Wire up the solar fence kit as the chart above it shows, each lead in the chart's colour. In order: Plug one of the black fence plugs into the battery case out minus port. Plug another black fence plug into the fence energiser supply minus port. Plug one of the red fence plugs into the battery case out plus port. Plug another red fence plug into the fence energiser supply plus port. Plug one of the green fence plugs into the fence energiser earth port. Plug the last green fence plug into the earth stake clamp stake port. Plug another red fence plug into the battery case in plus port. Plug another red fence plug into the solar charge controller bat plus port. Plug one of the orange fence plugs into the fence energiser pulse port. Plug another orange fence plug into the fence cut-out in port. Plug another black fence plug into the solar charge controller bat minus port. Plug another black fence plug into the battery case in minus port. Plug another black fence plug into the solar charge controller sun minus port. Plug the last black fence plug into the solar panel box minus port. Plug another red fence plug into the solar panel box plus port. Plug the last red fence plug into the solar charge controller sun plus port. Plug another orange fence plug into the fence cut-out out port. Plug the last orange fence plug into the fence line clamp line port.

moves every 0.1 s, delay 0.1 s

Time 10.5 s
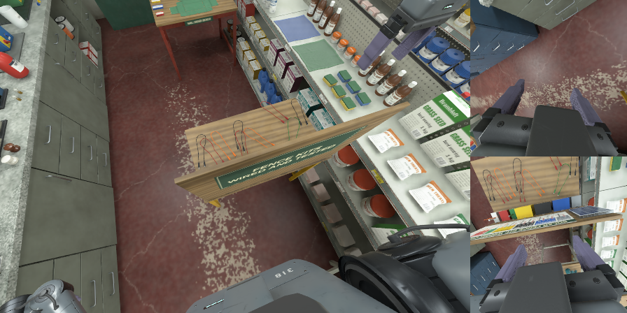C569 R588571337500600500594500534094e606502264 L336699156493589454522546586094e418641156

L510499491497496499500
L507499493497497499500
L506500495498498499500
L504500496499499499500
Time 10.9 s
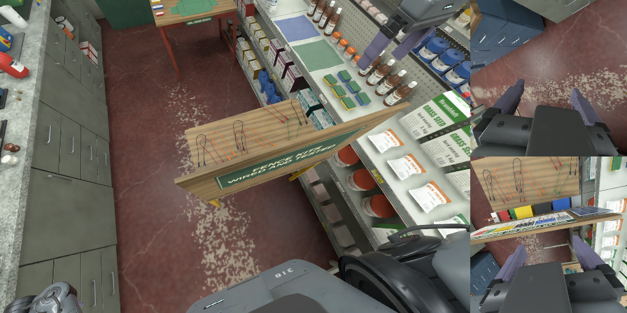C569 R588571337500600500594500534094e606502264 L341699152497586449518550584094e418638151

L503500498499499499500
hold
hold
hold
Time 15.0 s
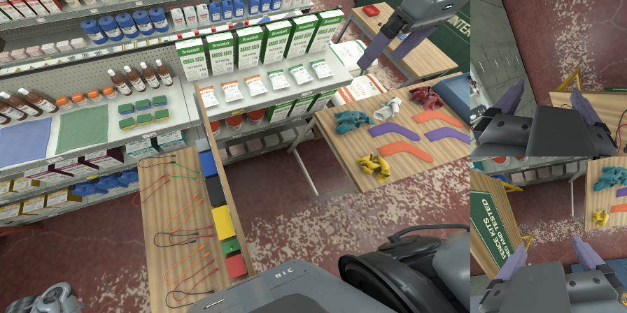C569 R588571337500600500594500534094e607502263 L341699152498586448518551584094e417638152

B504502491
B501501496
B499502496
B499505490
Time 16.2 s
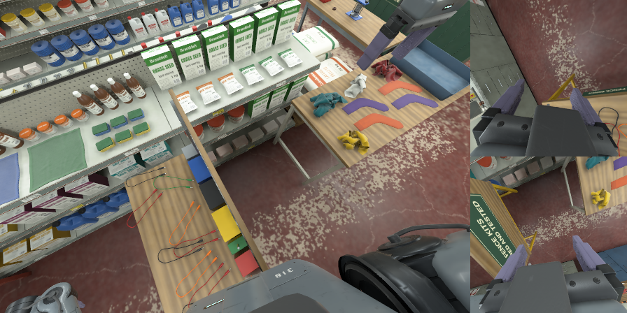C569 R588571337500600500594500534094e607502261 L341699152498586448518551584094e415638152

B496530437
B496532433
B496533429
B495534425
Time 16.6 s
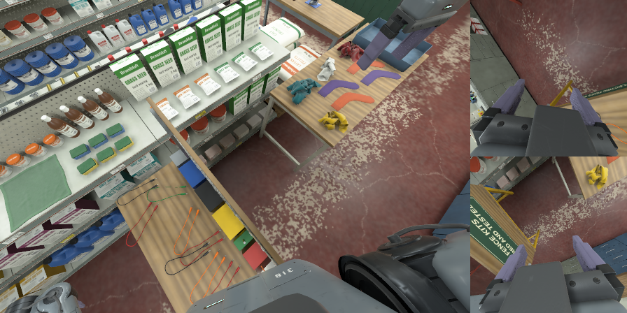C569 R588571337500600500594500534094e607502260 L341699152498586448518551584094e414638153

B495536423
B495537421
B496538420
B496538418
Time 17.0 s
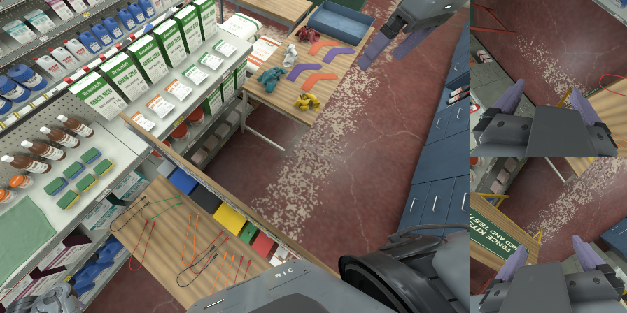C569 R588571337500600500594500534094e607502264 L341699152498586448518551584094e417638151

B495538418
B495538418
B495538419
B495537420
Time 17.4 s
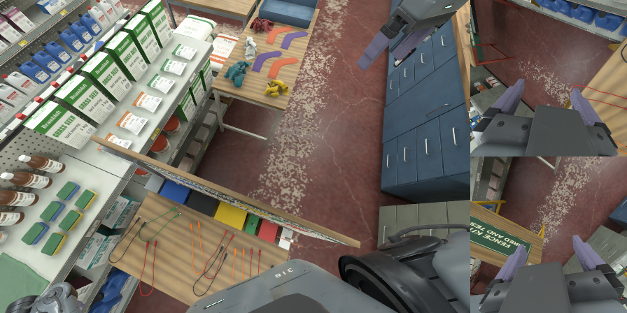C569 R588571337500600500594500534094e607502260 L341699152498586448518551584094e414638153

B496536422
B496536424
B495534427
B495532430
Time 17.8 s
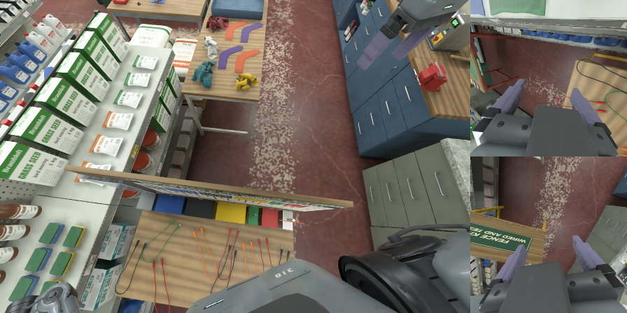C569 R588571337500600500594500534094e607502260 L341699152498586448518551584094e415638153

B496531434
B496529438
B496527443
B496524448
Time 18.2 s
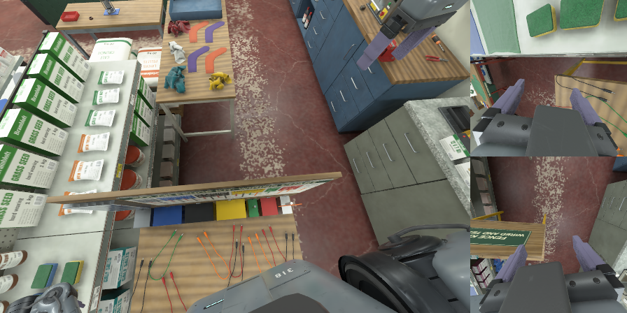C569 R588571337500600500594500534094e607502264 L341699152498586448518551584094e417638151

B497521453
B497519459
B497516466
B498513472
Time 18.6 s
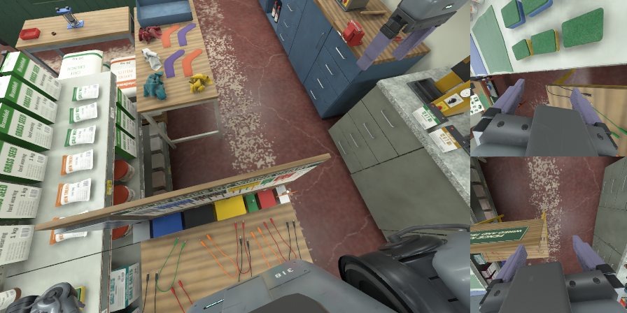C569 R588571337500600500594500534094e607502262 L341699152498586448518551584094e416638152

B499510478
B499507485
B499504492
hold
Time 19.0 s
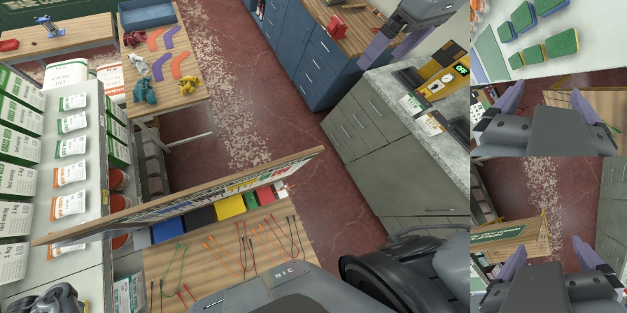C569 R588571337500600500594500534094e606502264 L341699152498586448518551584094e417638151

hold
R507513499498498500460e501500499 L509501499499503500460
R515526497496496501460e506504500 L519502498497506500460
R521536494495496502460e514511504 L528503500496508501460
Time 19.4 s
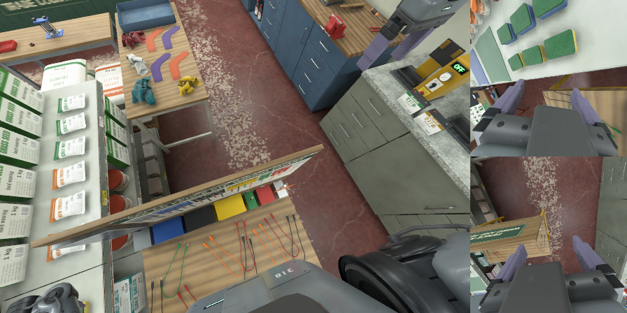C569 R591575337500600498593501536094e607503264 L344699152497585447520552583094e420637147

R524542493495495502500 L533504505497510501500
R524545491495495501500 L537505509498510499460
R522545489495495501460 L537505512500508499460e517491477
R521546488495495502460 L535505514501507499463e516492481
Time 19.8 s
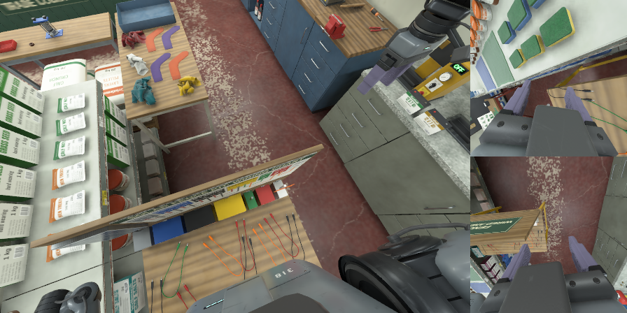C569 R601593334498599490590506542064e616511267 L359701154488583445532556577056e428633135

R521546486495496502469 L536506515501507498500
R519545484495496502500 L536506517502506497500
R517545483495497502500 L536506517503505497500
R516545481496497502500 L536506517503505497500
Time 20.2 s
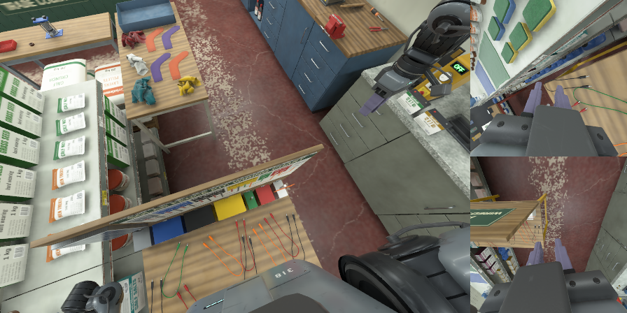C569 R609614327495598481587513547026e624520269 L375703162485584449541553575026e432630129

R514545479496497502500 L536506516503504497500
R513545478496498502500 L535506515503504497500
R512545477496498501500 L536507516503504497500
R510544476497499501500e512520500 L537507515503504497500e498497498
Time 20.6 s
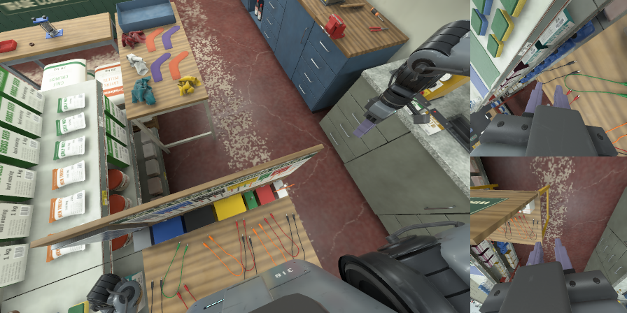C569 R616637316493596474585520550026e631531270 L393706170485588454549547573026e433627127

R509543474497499502500 L537507514503503497500
R507543473497499502500 L537508512502503497500
R506543472498499501500 L537509512502503497500
R504542471498500500500 L536509512503504497500
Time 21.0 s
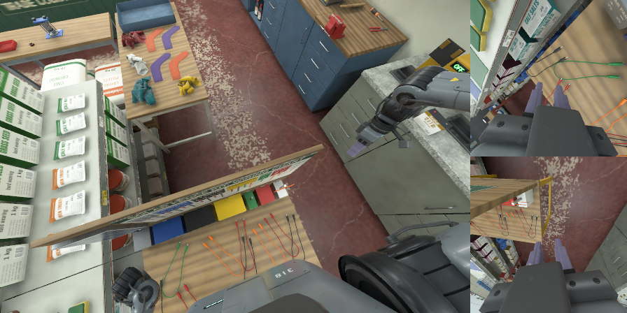C569 R620657304491595470583524550026e636541269 L410710175487590458555542572026e431627126

R503541469498500500500 L537510511503504497500
R501541468499500501500 L537512509503504498500
R500540468499500501500e508519495 L536514508503505499500
R498539467 L535516508503506500500
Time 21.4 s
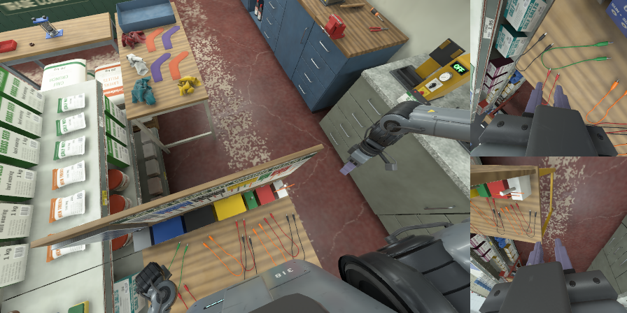C569 R620673292490594467583526549026e641552267 L424715179487592462560538570026e432628128

R497538467500501499500 L533518509503507501500
R495538466501501499500 L532520509504508501500
R492537465502501500500 L532521511505508501500
R490536465503501501500 L533521511506508501500
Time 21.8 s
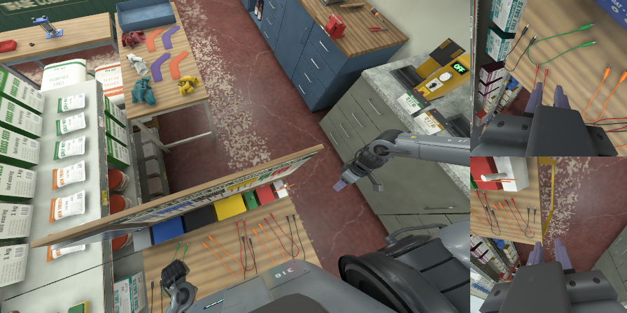C569 R619690276490594467584525549026e644562263 L439723183481593469567536565026e429632133

R487534467505500501500 L530521513506509501500e513513512
R482533466506500501500 L531521514507510501500e521513510
R478532468507500502500 L532521515507510501500e525511507
R473530471510500504500 L532519515507510500500e523509506
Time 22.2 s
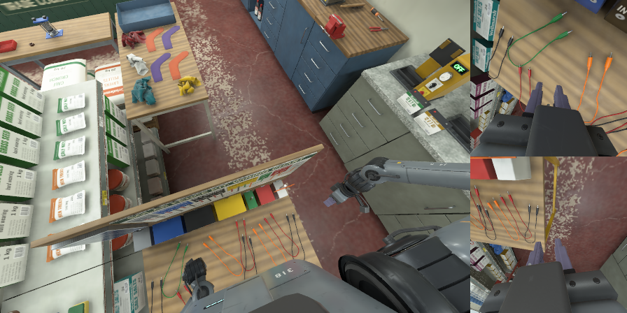C569 R610708259488596476583523550026e646573258 L455734190475595483576531557026e437638139

R468528473512501505500 L532517517508510499500
R464527477512502505500 L533516517509510499500
R461527480513503506500 L533515517509510499500
R460527483515504505500 L534513518508509498500
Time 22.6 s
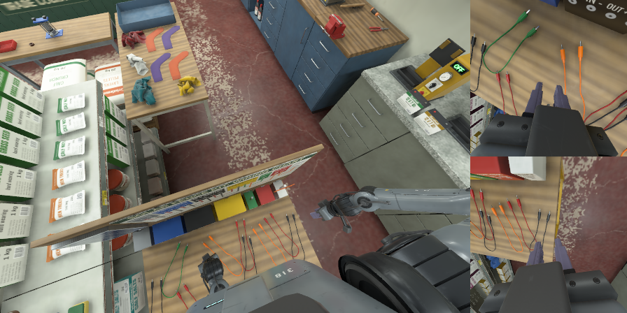C569 R597719250481598492583520552026e648586249 L468741196474597497584524549026e446641142

R460527484515506503500 L536511518508509498500
R462528484514508502500 L536510517508509497500
R464529483513509500500 L536508517508509497500e511505510
R465529480511510499500 L536507517508509497500
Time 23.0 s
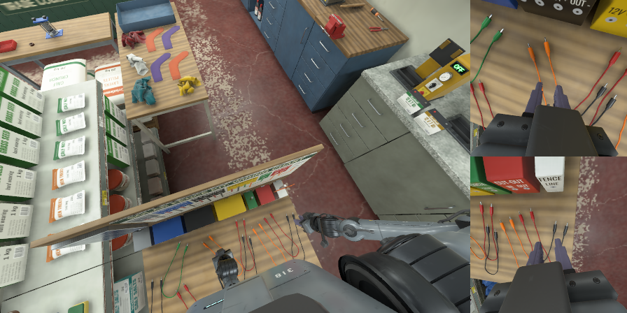C569 R580731242477596515587513547026e643607229 L484746204478597512591516539026e453644147

R465527478509509498500 L537505517508508496500
R463523476507508497500 L539504516508508496500
R461520476505508497500 L537502515508508496500
R460517477503507497500 L532501513507507496500
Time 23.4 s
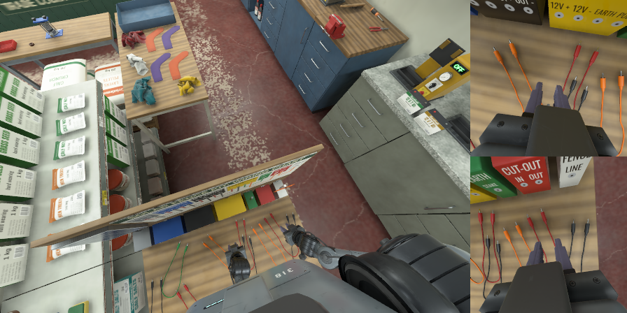C569 R563743232484594530593505536026e628626209 L501748212486595527596507528026e460646151

R459513478503505498500 L525500510505505497500
R465508482502504498500 L517500507503503498500
R474504487501503499500 L510499504502502498500
R485502494 L506499502
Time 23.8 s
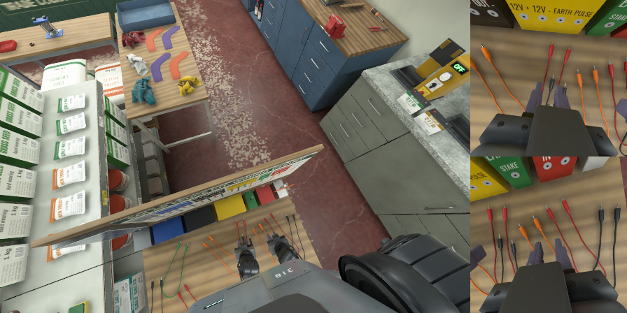C569 R547748223489593534596501529026e612635198 L511748216491594534598501522026e463646153

R493501497 L503500501
R497501499500500499500 L503500501
R498501499
hold
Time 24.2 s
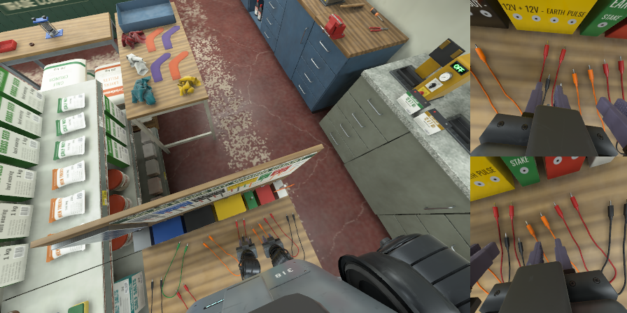C569 R543748222490593534596500528026e610636197 L512748216492594535598500521026e464646153

hold
hold
hold
L501513500501501500490e500503508
L502525501501502500500
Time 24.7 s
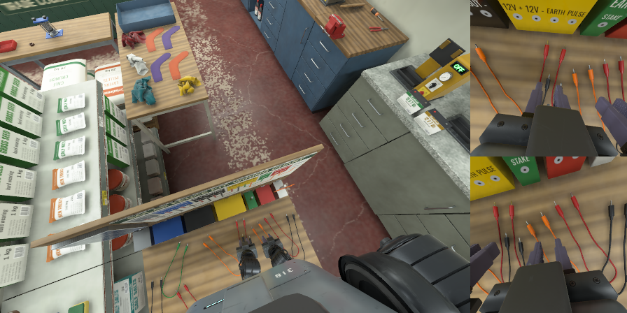C569 R543748221490593534596500528026e610636197 L512751216492593535598500521026e464647155

L501525502
L501519500500501499500
L500517499
L499517500
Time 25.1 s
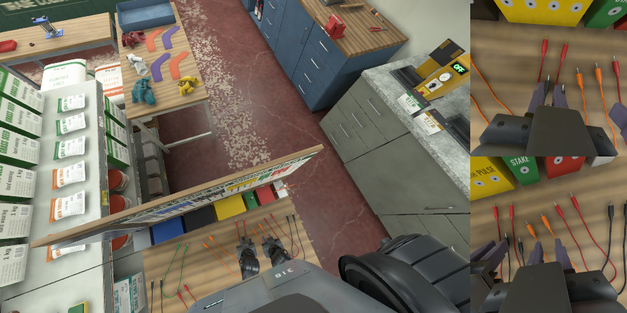C569 R543748221490593534596500528026e610636197 L512759216493593536598500519016e467648160

L500515501
L501513500
L500508500
hold
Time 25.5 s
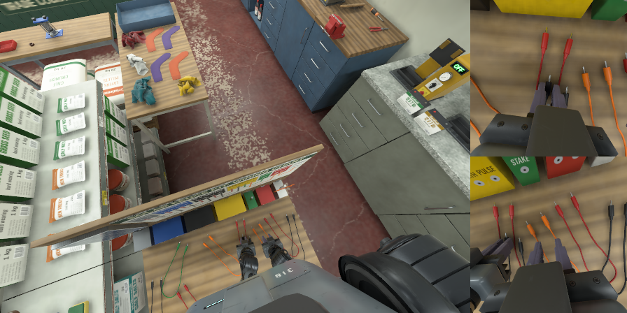C569 R543748221490593534596500528026e610636197 L513765217494593536598499519015e470648163

L500503500500500501484
hold
hold
hold
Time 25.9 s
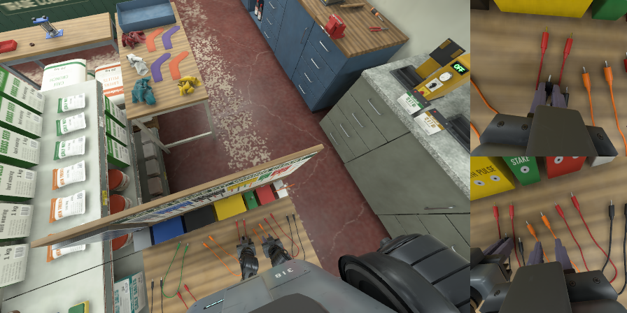C569 R543748221490593534596500528026e610636197 L513765217494593536598499519013e470648163

hold
hold
L496496499
L494484498
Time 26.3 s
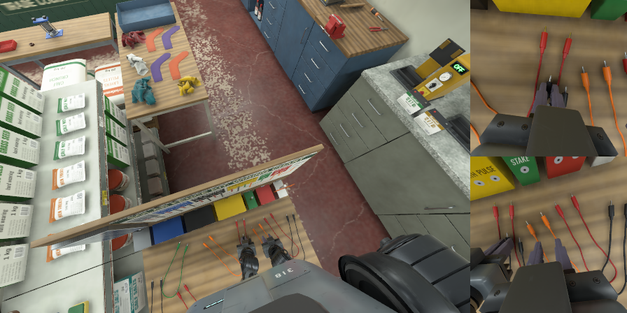C569 R543748222490593534596500528026e610636197 L513765217494593536598499519011e469648163

R492499497 L486476496500500500500
R479500493500501500500 L472476490
R466500489500502501500 L462481487e459494474
R460500486 L462485487e461493479
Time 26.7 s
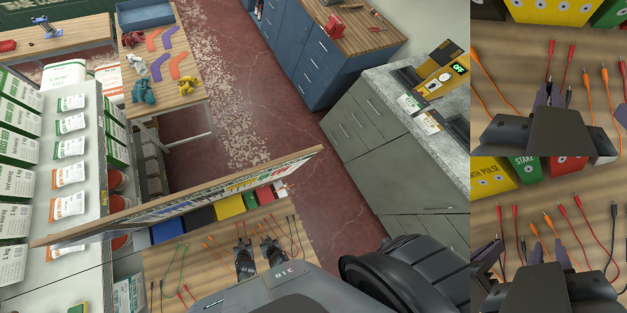C569 R537748220490593534596500527026e603638194 L504755214493593535598500519011e455646152

R466500488500501500500 L472489490
R477500493 L482493493
R488500496 L491496497
R494500498 L495498499
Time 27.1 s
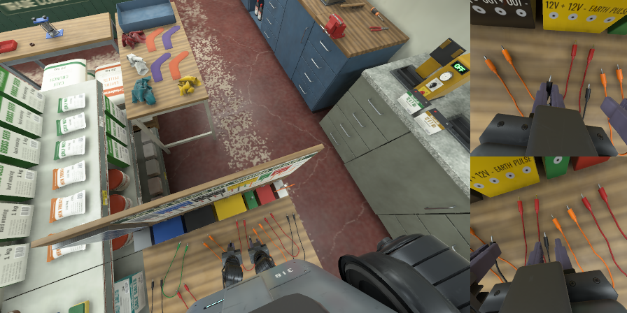C569 R524748215490593535597501526026e593641191 L493751210493593536598500519011e446644147

R497500498
R498500499500501500500 L499500499
L499500499
hold
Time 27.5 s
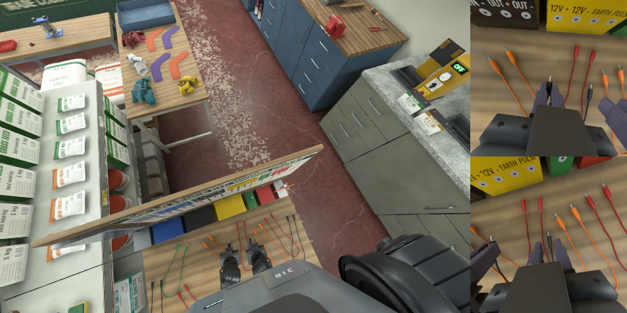C569 R523748214491593535597500525026e592641191 L492751209493593536598500519011e446643146

hold
hold
R500513500500500500491e494504505
R501525500e486508507
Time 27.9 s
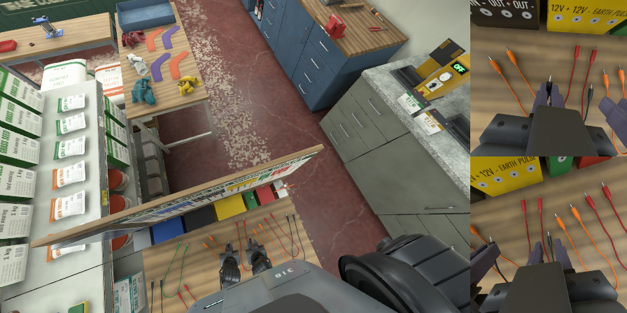C569 R523750214491593535597500525026e591642191 L492751209493593536598500519011e446643146

R500525501e485507505 L500500500
R500520500500500499500e486505503
R500517500e487505503
R500516500e488504504
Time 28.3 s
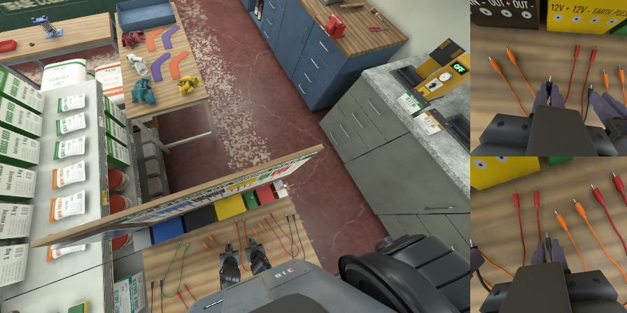C569 R523760215492593535597499525017e585645193 L492751209493593536598500519011e446643146

R501515500e489504504
R500513500
R500507499
R500502500
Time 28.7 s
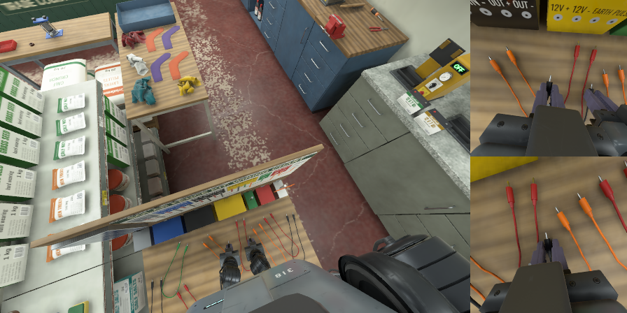C569 R523765214492593535597499525017e581646195 L492751209493593536598500519011e446643146

hold
R500500500500501500483
hold
hold
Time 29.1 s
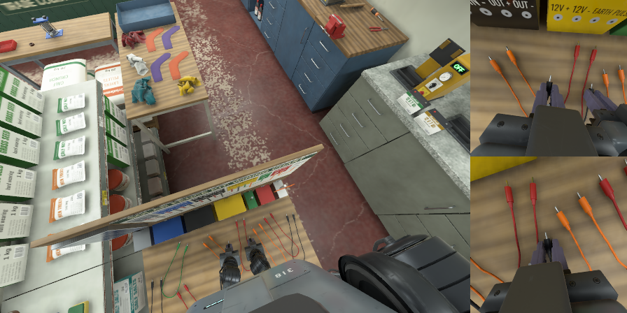C569 R523765214492593535597499524017e580646194 L492751209493593536598500519011e446643146

hold
hold
hold
R500492500 L501494499499499500500
R501478501 L504482498497498499500
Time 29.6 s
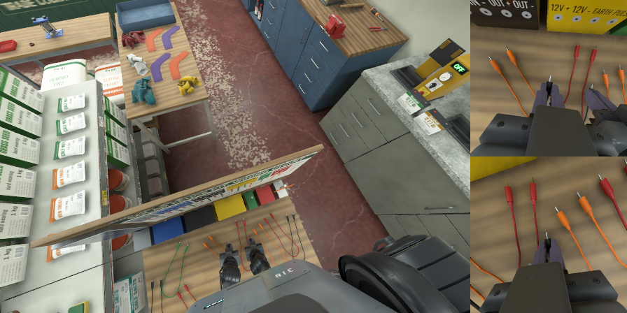C569 R523765214492593535597499524011e582645194 L492750209493593535598500519011e446643146

R505466501499499500500 L507472498495497499500
R509457503497498499500 L507466498494495499500
R514453506495497499500e541487502 L507463498493495498500
R517453507494497498500e541486506 L505463499493495497500
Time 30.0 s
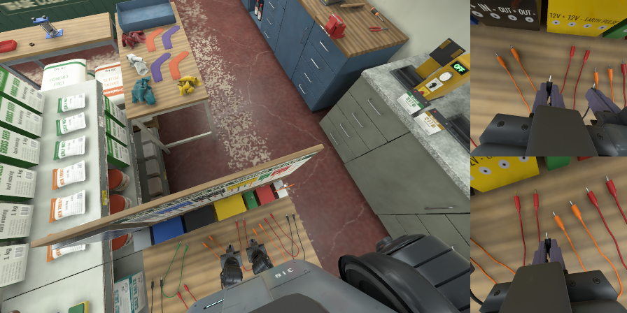C569 R526749215492595531597500526011e597640193 L494737208494596527597499525011e446641141

R520454509493497498500 L501470502495494497500
R519454508493497498500 L495482505497495497500
R509462511495497500500 L488499509501497497500e486498499
R490479515498497504500 L480518513505498497500
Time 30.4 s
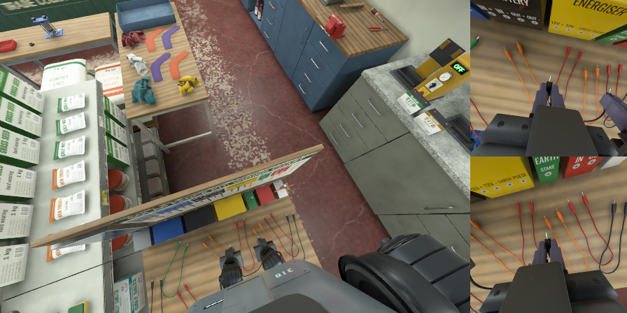C569 R534728219493598521595501531011e612634196 L494726209497598521595496532011e443640140

R473500517501498508500 L476529515507499497500
R463519515504499510500 L477532515507500496500
R458529512505500510500 L477532515507499496500
R457532510505501509500 L477531516507499497500
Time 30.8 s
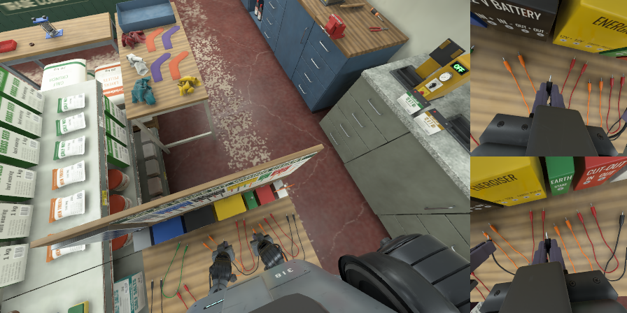C569 R521731226481595524594511533011e605639198 L484739216501595530594489533011e437639141

R460534509504501507500 L480528518506500498500
R462535508502500504500 L483522520505500498500
R466532511501500502500 L486516520
R472525517e468513515 L489511518502500499500
